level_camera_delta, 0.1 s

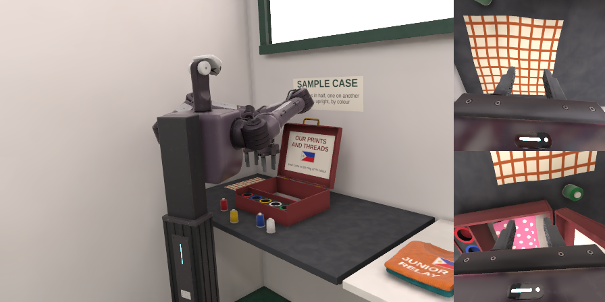R 176 507 1865, 0 100 0, 84 0 54, 47. L 98 508 1984, 0 100 0, -84 0 -54, 47. Base. Camera 653, -2 21 98, 100 8 0

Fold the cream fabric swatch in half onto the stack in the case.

R487503540500499500500 L485503538500498500500 B500500500
